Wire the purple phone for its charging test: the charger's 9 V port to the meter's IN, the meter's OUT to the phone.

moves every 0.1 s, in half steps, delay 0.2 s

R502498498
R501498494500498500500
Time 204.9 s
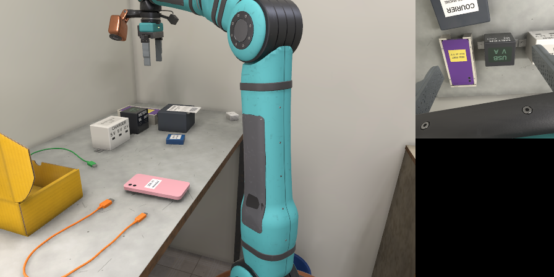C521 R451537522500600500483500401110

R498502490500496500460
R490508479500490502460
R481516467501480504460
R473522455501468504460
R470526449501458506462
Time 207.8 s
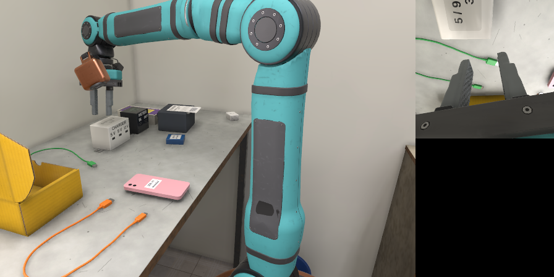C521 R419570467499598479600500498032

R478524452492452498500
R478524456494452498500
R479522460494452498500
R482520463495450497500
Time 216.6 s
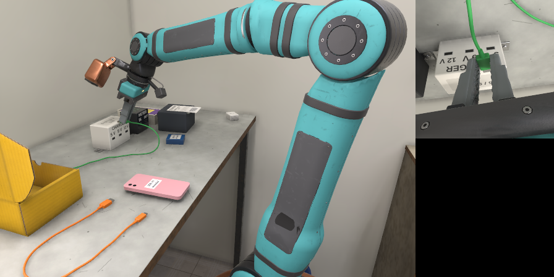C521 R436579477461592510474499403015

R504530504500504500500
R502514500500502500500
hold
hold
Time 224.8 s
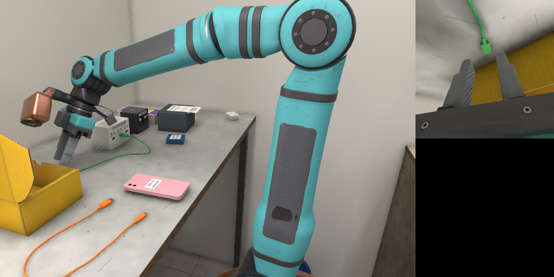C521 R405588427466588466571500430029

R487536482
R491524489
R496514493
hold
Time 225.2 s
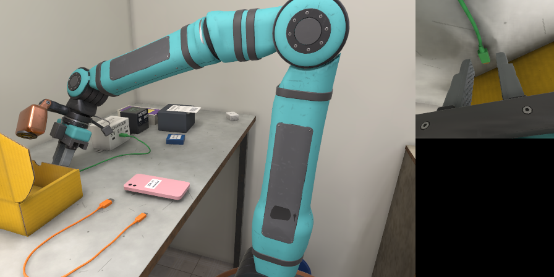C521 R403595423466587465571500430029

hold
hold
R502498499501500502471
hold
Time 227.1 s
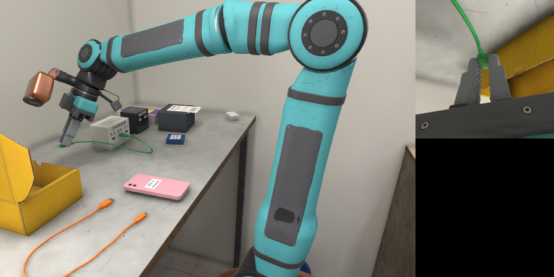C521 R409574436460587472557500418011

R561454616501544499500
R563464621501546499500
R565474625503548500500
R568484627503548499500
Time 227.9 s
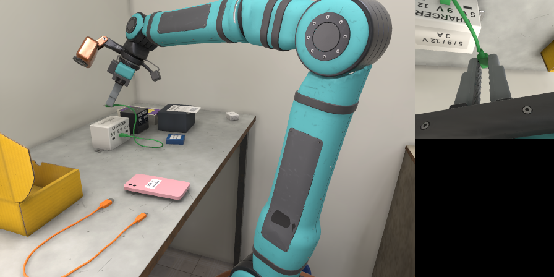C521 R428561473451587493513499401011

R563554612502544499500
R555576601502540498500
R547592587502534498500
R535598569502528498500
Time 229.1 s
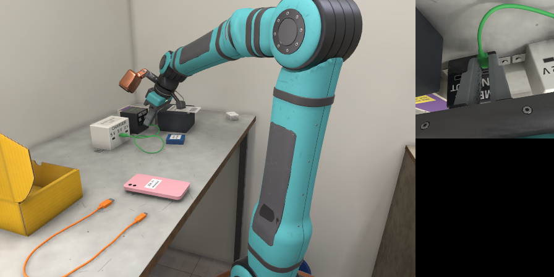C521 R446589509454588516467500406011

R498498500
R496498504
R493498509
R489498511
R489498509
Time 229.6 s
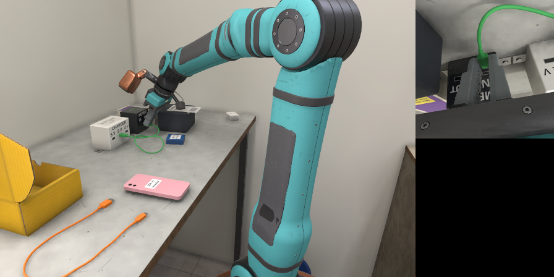C521 R445589509454588516467500406011

R488498507
R488498505
R488498503
R486498503
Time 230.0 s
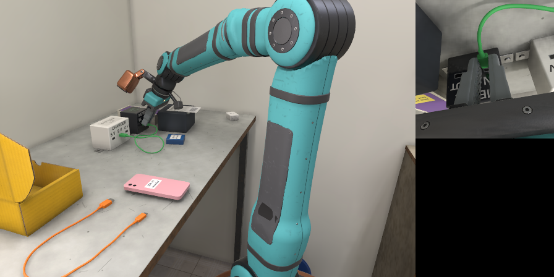C521 R443589511454588516467500406011

R484498503
R484498505
R486498505
hold
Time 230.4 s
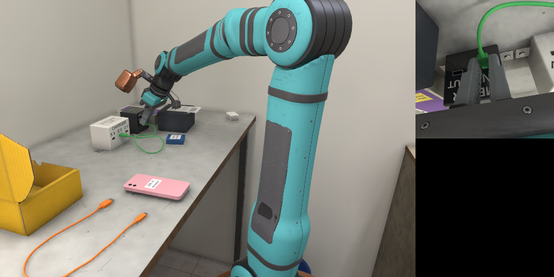C521 R441589511455588515467500406011

hold
R498498500
R506498498
hold
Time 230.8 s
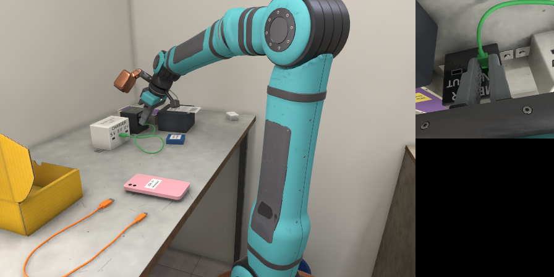C521 R441589511456588515467499406011

R506498498
hold
hold
R504498498500500498510
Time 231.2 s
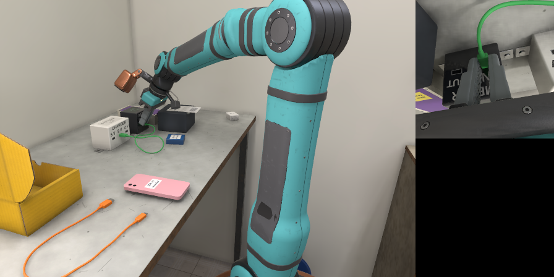C521 R441589511454587516467500406011

R504498498500500498506
hold
hold
R502494498
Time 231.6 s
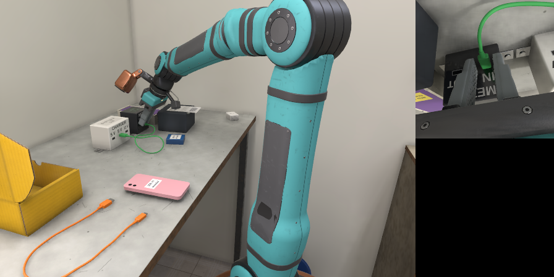C521 R441589511454588516467500406017

R504488498
R506474500
R512452505500498500500
R520434521500494498523
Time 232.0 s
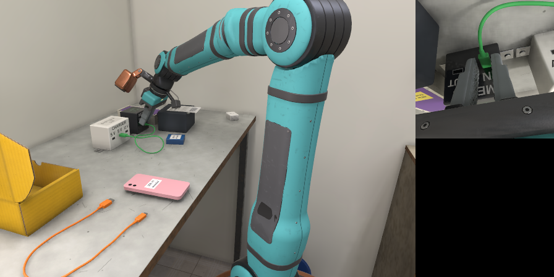C521 R442588511455588516467500406017

R527422544500492498500
R535432570500488496500
R537454592498486494500
R536488595498486494500
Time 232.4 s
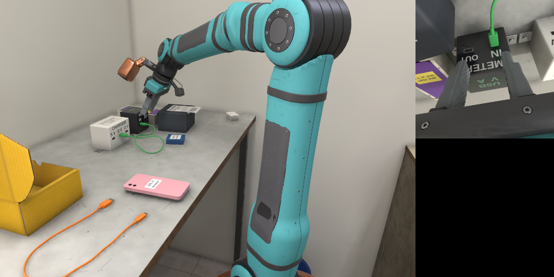C521 R445578516455588514470500405040

R526520583498488496500
R516540558500492498500
R506548532
R502542512
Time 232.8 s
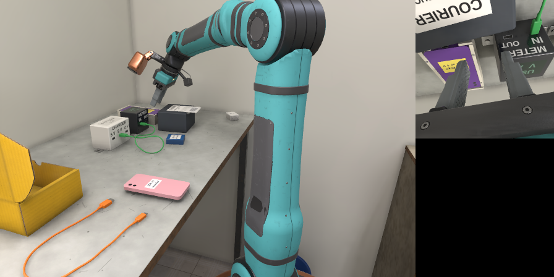C521 R450576531457590509477499403040

R500528502
R500514500
hold
hold
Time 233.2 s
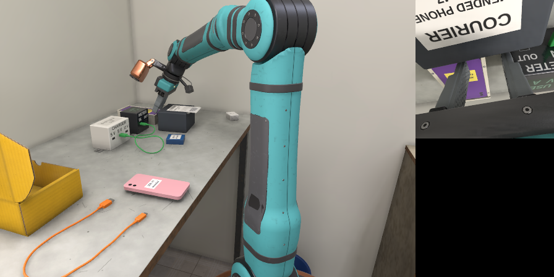C521 R450583534457590509479500402040

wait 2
R506498496
R512498494
R524498495500502498500
R532496493500506498500
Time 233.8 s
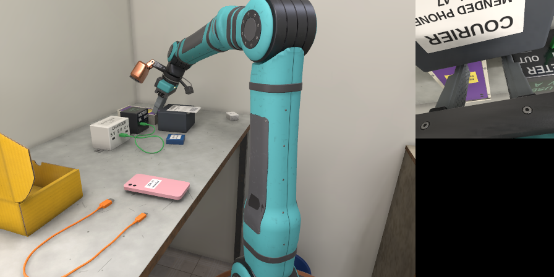C521 R450584534457590509478500402040

R540496495500512500500
R548498495500518500500
R554500496500522500500
R554500495500522498500
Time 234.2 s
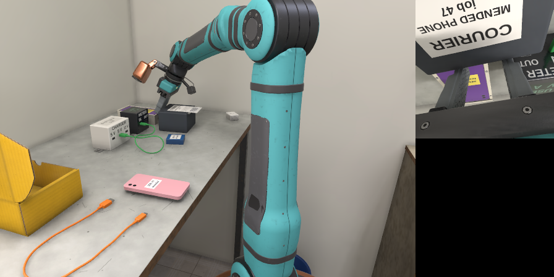C521 R453584534457590510477500403040

R546496496498520498500
R532490498498516498500
R524470498
R518450496
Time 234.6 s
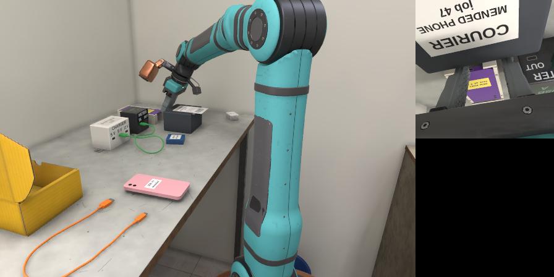C521 R460583534458589516466501406040

R513442494
R507454495
R502474498
hold
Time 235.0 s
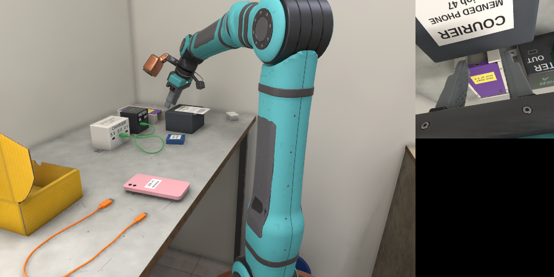C521 R463576533459590517463501407040

hold
hold
hold
hold
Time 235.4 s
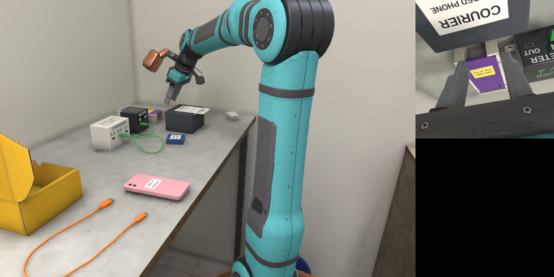C521 R463574533460590517462500407040

R502496490500502500500
R501492478500504500488
R500484449500510502500
R498474421500518502500
R498466395500528502500
R496462378500536502500
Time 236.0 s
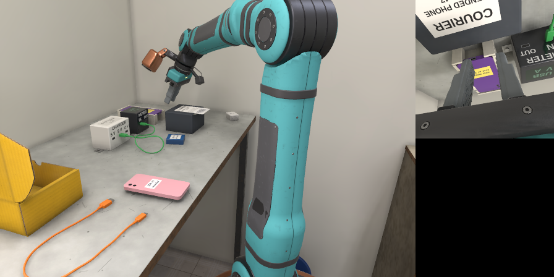C521 R463573529460590518459500409028

R498468371502540501500
R497476365502540501500
R497484363501540502500
R498490364501540502500
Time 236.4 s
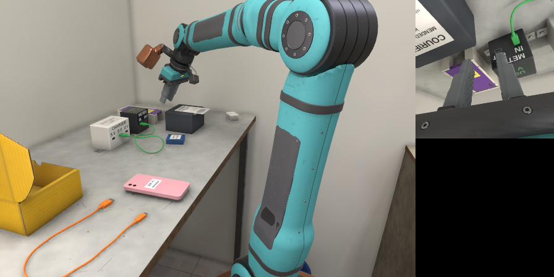C521 R462568509464589526441500419028

R496496363501542502500
R498498365501540502500
R498500367501540502500
R498500371501538502500
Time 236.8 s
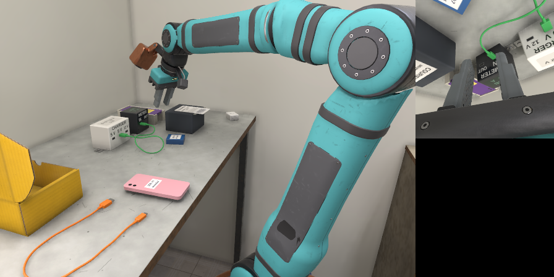C521 R461566489470589534426501433028

R498500379501536502500
R500498385500534503500
R499498388500534503500
R499498390499534502500
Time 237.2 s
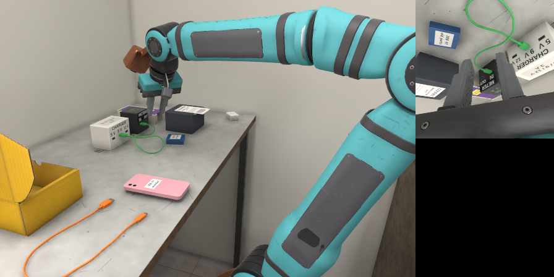C521 R460567465479588542412501453028

R498498391500534500500
R497500392500532500500
R497500391500532500500
R499500388500532500500
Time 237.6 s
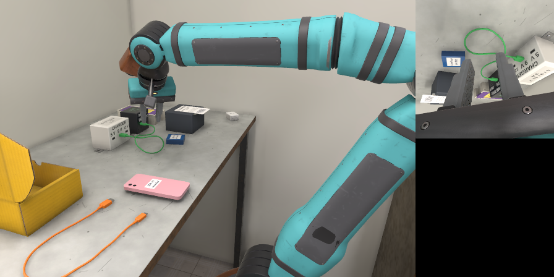C521 R460566447486587546404500471028

R498502385500534500500
R498504384498534499500
R497506379498536499500
R497508373498538499500
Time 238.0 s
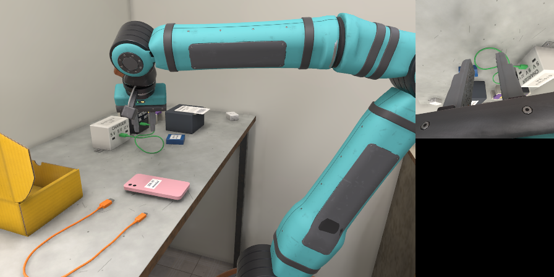C521 R460566430493587549401500487028

R497514367501538498500
R497520361500540498500
R498528361500540498500
R501534363498542498500
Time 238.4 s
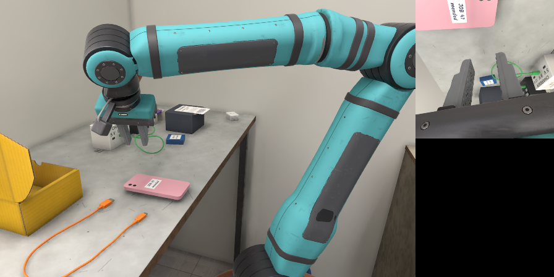C521 R459568410503586550400499508028

R505546370498542496500
R509556380498542496500
R511560408500536496500
R510556439500526496500
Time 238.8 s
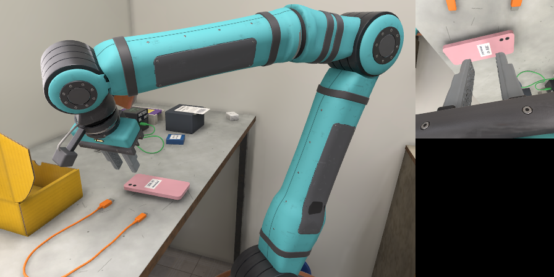C521 R459574385516586549406499534028

R510542468498516498500
R506524487
R503510495
hold
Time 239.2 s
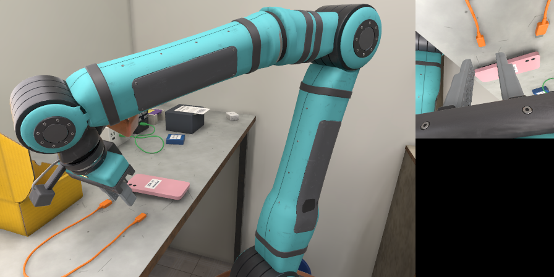C521 R460582375524585547411499546028

hold
hold
hold
hold
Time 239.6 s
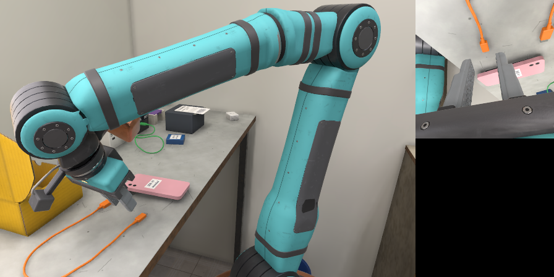C521 R461584375524586545412500548028

R505506505
R508514510
R515526521
R521538528500502500500
R521544532
R522546532
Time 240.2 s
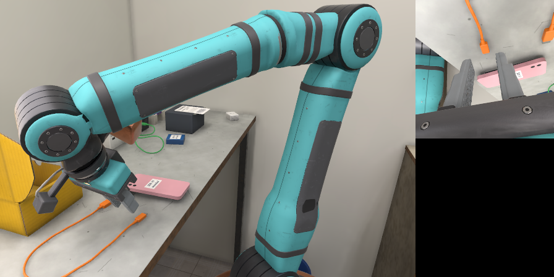C521 R462587377525586545412500548028

R516540527
R513532520
R509522512
R506512507
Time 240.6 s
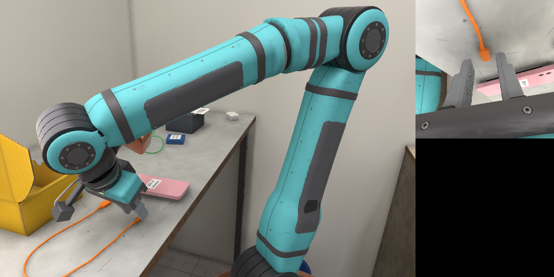C521 R465594382525586545413500548028

hold
hold
R502498500500500500472
hold
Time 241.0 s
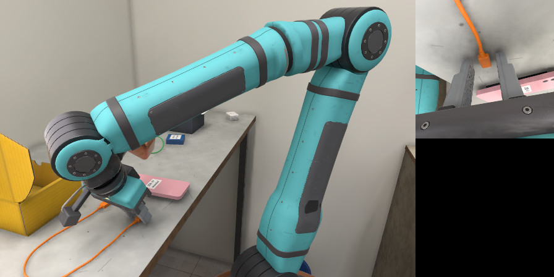C521 R466597383525586545413500548028

hold
hold
hold
hold
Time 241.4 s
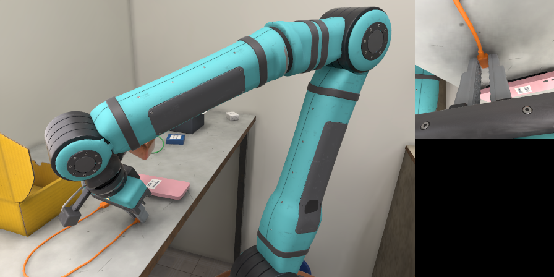C521 R466597383525586545413500548011

R502494501
R505486503
R513466511500496500500
R526444523500492500500
R542422540500488500500
R555408556500484500500
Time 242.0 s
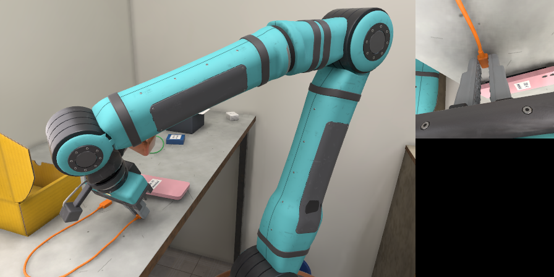C521 R467593385524586545412500547011

R560402570502480500500
R562400577502478500500
R558400585502478500500
R554404591502476500500
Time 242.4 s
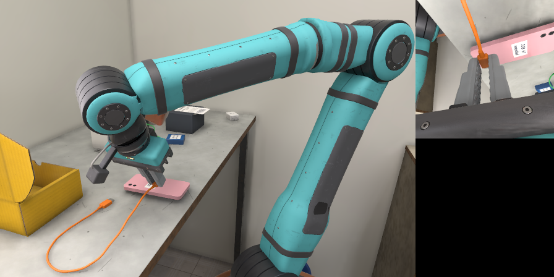C521 R475579393520586547408500539011

R547410599502474500500
R540418604502474500500
R532430604502474500500
R524442599502474502500
